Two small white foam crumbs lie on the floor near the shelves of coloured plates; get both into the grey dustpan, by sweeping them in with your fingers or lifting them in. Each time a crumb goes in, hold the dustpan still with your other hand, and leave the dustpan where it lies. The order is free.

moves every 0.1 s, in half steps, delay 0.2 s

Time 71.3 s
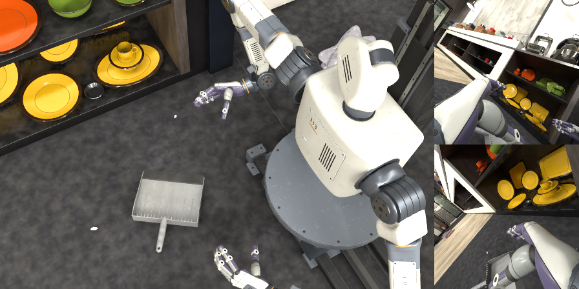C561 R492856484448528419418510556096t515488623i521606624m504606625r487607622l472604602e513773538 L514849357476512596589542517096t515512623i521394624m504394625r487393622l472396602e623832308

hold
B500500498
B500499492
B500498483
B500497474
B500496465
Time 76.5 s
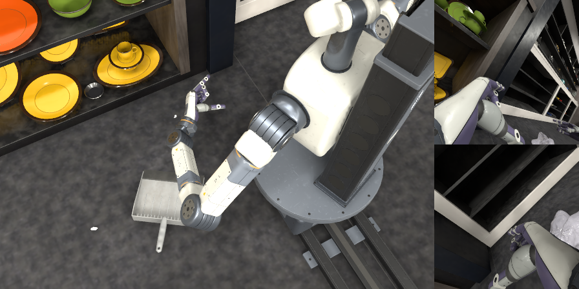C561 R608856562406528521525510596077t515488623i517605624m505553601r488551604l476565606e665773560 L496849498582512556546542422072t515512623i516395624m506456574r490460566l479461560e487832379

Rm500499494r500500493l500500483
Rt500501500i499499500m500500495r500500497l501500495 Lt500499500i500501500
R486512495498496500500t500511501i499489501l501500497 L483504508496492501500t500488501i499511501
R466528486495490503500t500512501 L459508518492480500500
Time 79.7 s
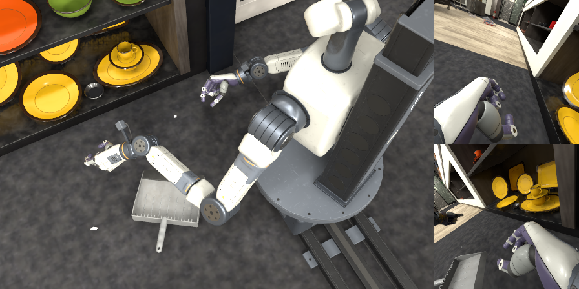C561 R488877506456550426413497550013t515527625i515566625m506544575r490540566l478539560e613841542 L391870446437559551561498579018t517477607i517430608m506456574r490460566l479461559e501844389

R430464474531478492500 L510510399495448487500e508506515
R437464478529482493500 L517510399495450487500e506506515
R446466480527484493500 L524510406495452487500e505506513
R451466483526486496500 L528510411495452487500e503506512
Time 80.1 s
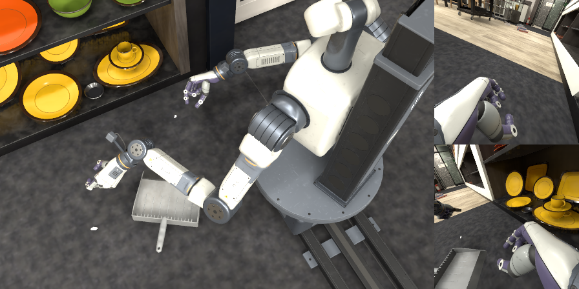C561 R474871501470567432406493534013t515527625i515566625m506544575r490540566l478539560e594840542 L392873425429566526531497595018t517477607i517430608m506456574r490460566l479461559e503846391

R464474488520490497500 L532508422495456487500e501504512
L532506430495460489500e501502512
L527504450496470493500e500502508
R500500502500500500500
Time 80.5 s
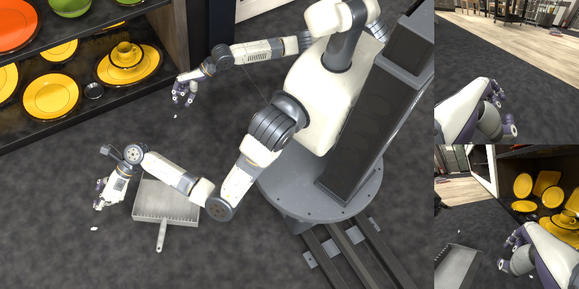C561 R466865498478577441404491525013t515527625i515566625m506544575r490540566l478539560e580835543 L398875407431573502500498600018t517477607i517430608m506456574r490460566l479461559e504847393

R500498500 L503500495498496499500
R500498500
hold
R500502500
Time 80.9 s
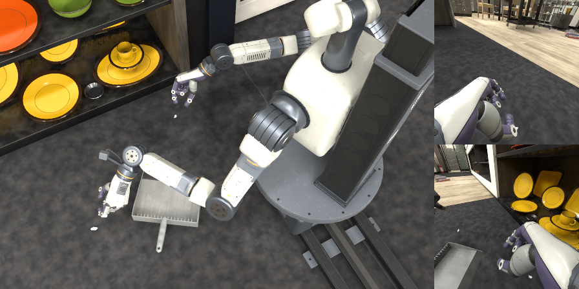C561 R466865498478578441403491525013t515527625i515566625m506544575r490540566l478539560e580835543 L400876402433574494491500600018t517477607i517430608m506456574r490460566l479461559e504847394

R500508500e500508498 L500508500e500508502
R500520500e500522498 L500520500e500520502
R500536500e500536500 L500536500e500536500
R500548500e500546500 L500548500e500544500
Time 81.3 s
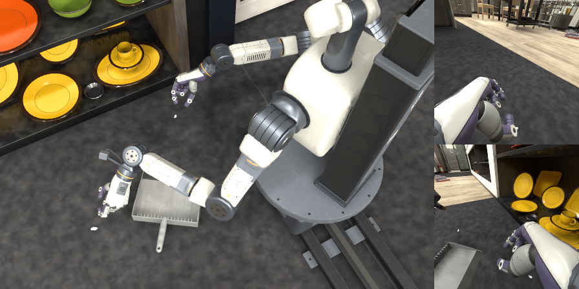C561 R466866498478578441403491525013t515527625i515566625m506544575r490540566l478539560e580835543 L400877402433574493491500600018t517477607i517430608m506456574r490460566l479461559e504847394

R500558500e501550498 L500558500e500548502
R500554500e501548498 L500556500e500548502
R500550500e500548498 L500550500e500546502
R500544500e500546500 L500544500e500546500
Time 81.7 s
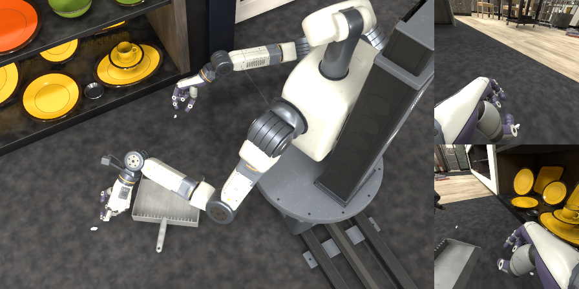C561 R466876498478578441403491525013t515527625i515566625m506544575r490540566l478539560e580843542 L400886402433574494491500600018t517477607i517430608m506456574r490460566l479461559e504855395

R500546500e500546500 L500544500e500546500
R500546500e500546500 L500544500e500546500
R500546500e500546500 L500546500e500546500
R500546500e500546500 L500548500e500546500
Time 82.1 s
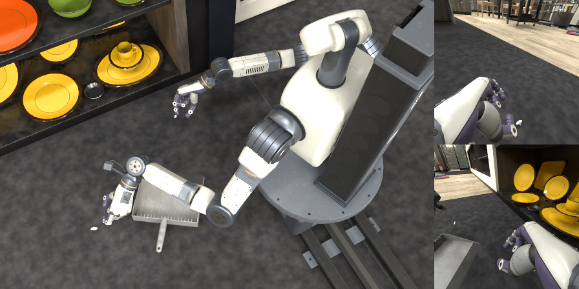C561 R466885498478578441403491525013t515527625i515566625m506544575r490540566l478539560e580853542 L400896402433574494491500600018t517477607i517430608m506456574r490460566l479461559e504865395

R500546500e500546500 L500546500e500546500
R500544500e500544500 L500542500e500546500
R500542500e500544500 L500542500e500544500
R500534500e499542502 L500536500e498542499
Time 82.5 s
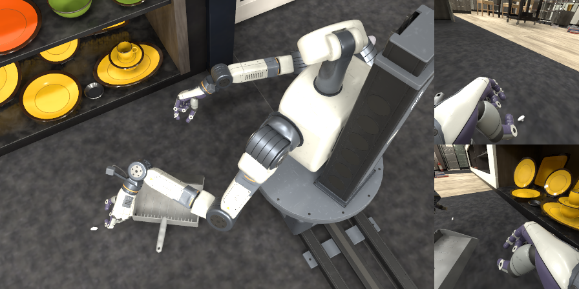C561 R466894498478578441403491525013t515527625i515566625m506544575r490540566l478539560e580862542 L400905402433574494491500600018t517477607i517430608m506456574r490460566l479461559e504874395

R500522500e499532504 L500524500e497534497
Re499518502
hold
hold
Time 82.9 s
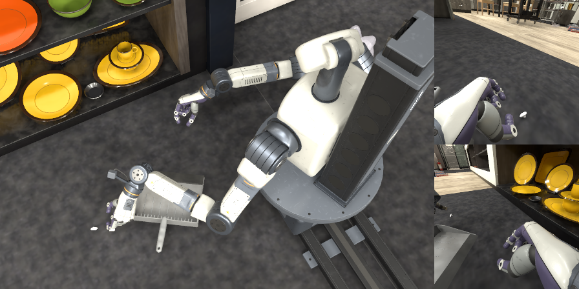C561 R466900498478578441403491525013t515527625i515566625m506544575r490540566l478539560e580870542 L400911402433574493491500600018t517477607i517430608m506456574r490460566l479461559e504882394

hold
hold
L481520498501500496500
L458542496502500489500
L436562493502500481500
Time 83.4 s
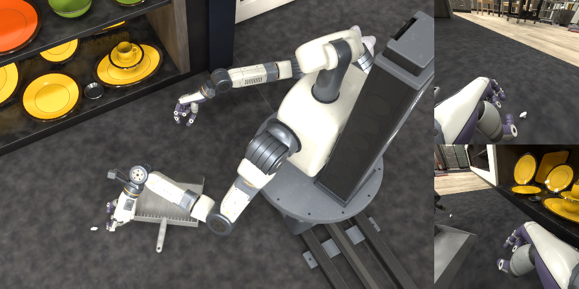C561 R466900498478578441403491525013t515527625i515566625m506544575r490540566l478539560e580870543 L400911402433574494491500600018t517477607i517430608m506456574r490460566l479461559e504882394

L432570490503500477500
L440568492503500479500
L455558494502498485500
L470548497
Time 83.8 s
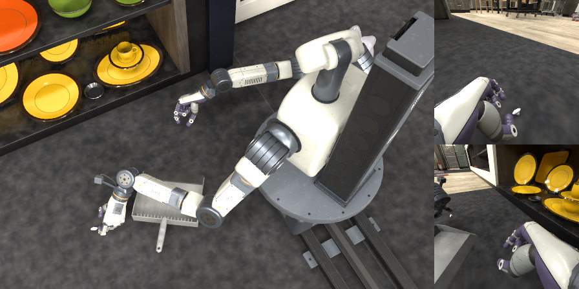C561 R466900498478578441403491525013t515527625i515566625m506544575r490540566l478539560e580870543 L390921401442581494491500600018t517477607i517430608m506456574r490460566l479461559e493879401

L483538498
L492528500
L496520501
L498512500
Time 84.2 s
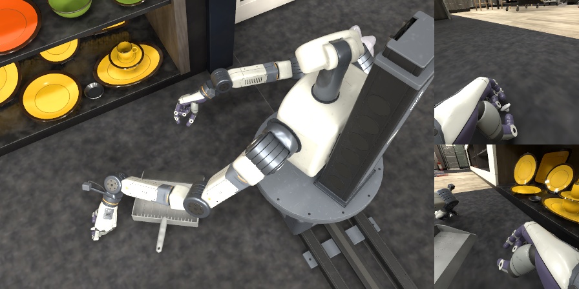C561 R466900498478578441403491525013t515527625i515566625m506544575r490540566l478539560e580870543 L383932400447585495490500599018t517477607i517430608m506456574r490460566l479461559e484874407

hold
Lt501501501i500499500
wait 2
L504508499t501496501i500504501
L506504501
L506504501
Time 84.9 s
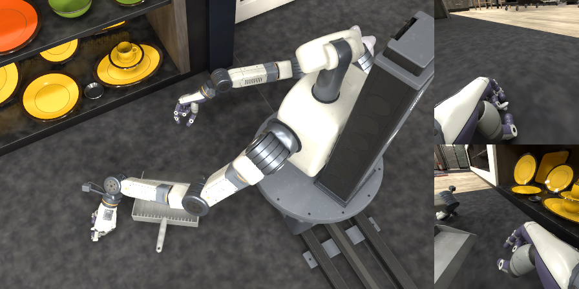C561 R466900498478578441403491525013t515527625i515566625m506544575r490540566l478539560e580870542 L383933400447585495490499600018t517476605i517430607m506456574r490460566l479461559e484873407

Lt500497500i500505500
Li501505500
Lt500503500i501505500
L502504501t499504500i500505500
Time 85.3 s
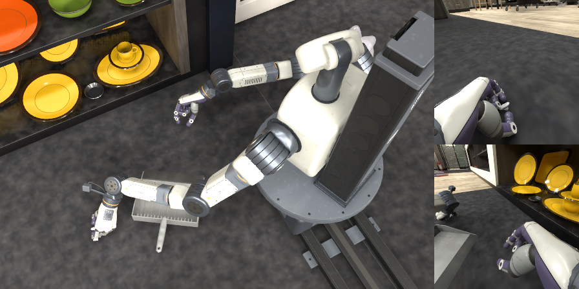C561 R466900498478578441403491525013t515527625i515566625m506544575r490540566l478539560e580870543 L383933400447585495490500599013t518472606i517433608m506456574r490460566l479461559e484874407

Li500505500
Li500505500
Li501505500
Li501505500
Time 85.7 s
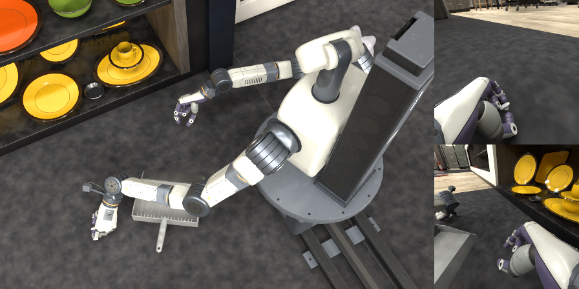C561 R466900498478578441403491525013t515527625i515566625m506544575r490540566l478539560e580870543 L383933400447585495490500599012t517475606i518438608m506457574r490460566l479461559e484874407

Li501505500
Li500505500
Li500505500
Lt500499500i500501499
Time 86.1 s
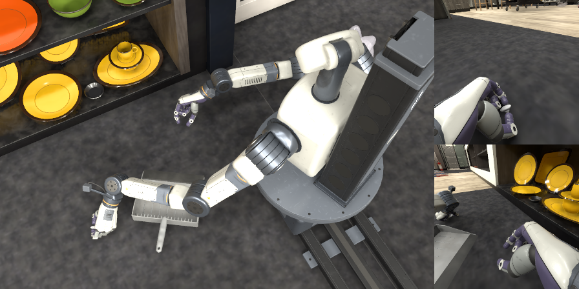C561 R466900498478578441403491525013t515527625i515566625m506544575r490540566l478539560e580870543 L383933400447585495490500599010t517475606i519443608m506457574r490460566l479461559e484874407

Lt500497499i501503498m500500498r500500498l500500499
Lm500500497r500500497l500500497
Lm500500497
L502498500t500498500m500500497r500500497
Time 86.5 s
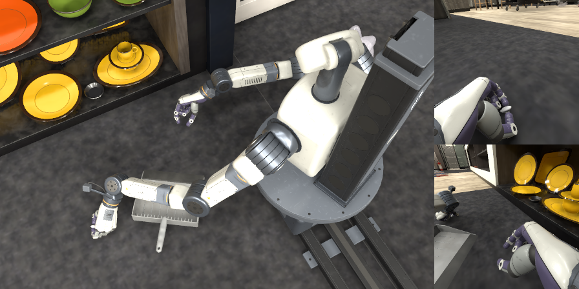C561 R466900498478578441403491525013t515527625i515566625m506544575r490540566l478539560e580870543 L383933400447585495490500599008t518474606i519446607m506457574r490460566l479461559e484874407

L502490500m500500497r500500497l500499498
L500484500i500502500m500500497
L500480500t500498499r500499498
L500478500
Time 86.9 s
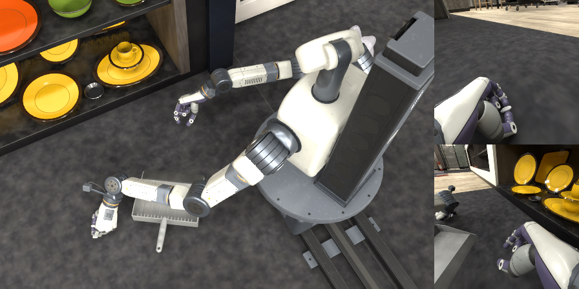C561 R466900498478578441403491525013t515527625i515566625m506544575r490540566l478539560e580870543 L384932400447585495490500599005t518472606i520447607m506456570r490460562l479461556e485874407

L500478500i500502499
L500484500
hold
hold
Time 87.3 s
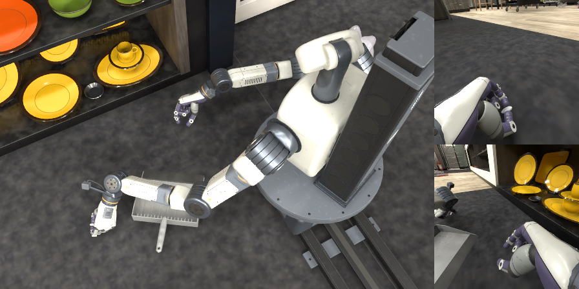C561 R466900498478578441403491525013t515527625i515566625m506544575r490540566l478539560e580870543 L383928400447585495490500599004t518471606i519448608m506456568r490459560l479460555e485874406

hold
L500484502
L501464504500502500500t500499500i500502500e504500484
L507440511500510500500m500500501r500500501
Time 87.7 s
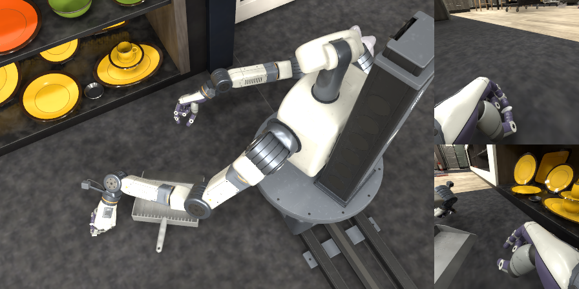C561 R466900498478578441403491525013t515527625i515566625m506544575r490540566l478539560e580870543 L384927400447585495490500599004t518471606i519448608m506456568r490459560l479460555e485875406

L516428523500522502500i500501500l500500501
L531434542503536503500
L541450558503546503500m500500501r500500501
L545470565505552503500m500500502e557516445
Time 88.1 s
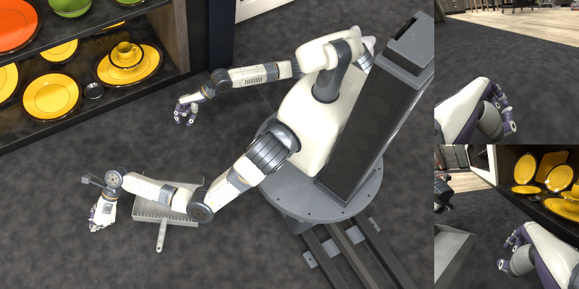C561 R466900498478578441403491525013t515527625i515566625m506544575r490540566l478539560e580870543 L385917402447585499497500600004t518471606i519448608m506457569r490459561l479460555e488876401

L545482567505554505500r500500501l501501501e552510444
L542488564505554505500e548504443
L542490564503554505500e542500446
L539490558503554505500e534492444
